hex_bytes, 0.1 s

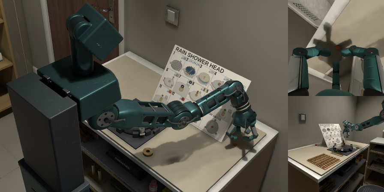R 443 1106 1160, 0 100 0, -83 0 56, 29, tips 0 -23 136, 19 11 136, -20 11 136. Base. Camera 1171, 2 61 79, 100 -3 0

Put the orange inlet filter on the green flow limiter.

7FF813842800800800CE6800800800800800800800800800800800800
